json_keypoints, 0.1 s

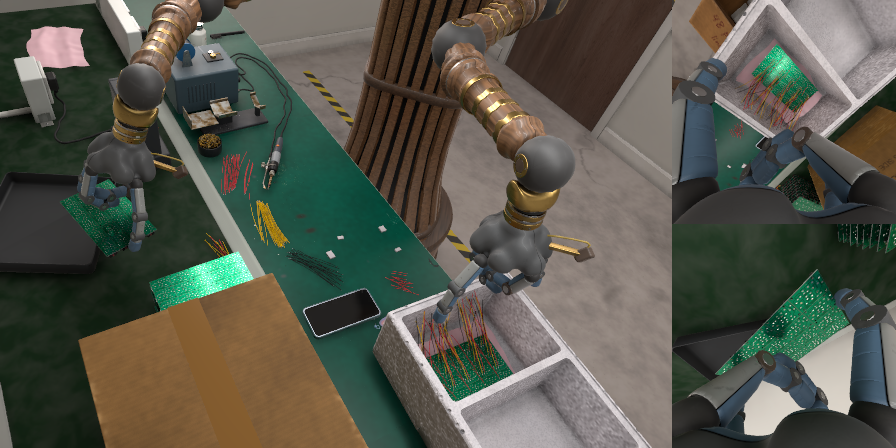R 905 -543 142, 35 -20 -91, 79 -46 41, 0, tips 0 34 116, 100 0 182, 0 -6 142, -100 0 182. L 916 218 244, 12 10 -99, 76 63 16, 0, tips 0 -34 116, 109 0 180, 0 5 142, -110 0 179. Camera 1501 -29 962, -67 -6 -74, -25 96 14
{"right": {"points": [863.0, -518.2, 251.4, 897.5, -538.0, 137.7, 913.2, -547.2, 145.9], "thumb": [0.0, 33.7, 116.0], "index": [99.6, -0.1, 181.5], "middle": [0.0, -6.2, 142.4], "ring": [-99.6, -0.1, 181.5]}, "left": {"points": [900.9, 206.3, 362.9, 923.1, 224.7, 246.0, 907.9, 212.0, 242.8], "thumb": [0.0, -34.3, 116.1], "index": [109.3, -0.1, 179.5], "middle": [0.0, 5.3, 142.1], "ring": [-109.5, -0.1, 179.1]}}

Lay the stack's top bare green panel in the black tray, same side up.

{"right": {"points": [859.4, -540.5, 248.4, 890.0, -565.9, 134.8, 904.1, -577.5, 142.9], "thumb": [0.0, 33.9, 120.2], "index": [84.3, 0.0, 184.6], "middle": [0.0, -14.2, 130.9], "ring": [-83.3, 0.0, 184.4]}, "left": {"points": [900.8, 206.3, 363.0, 923.1, 224.9, 246.1, 907.7, 212.0, 242.9], "thumb": [0.0, -33.6, 120.5], "index": [109.5, -0.1, 179.3], "middle": [0.0, 13.2, 131.1], "ring": [-108.7, -0.1, 179.4]}}
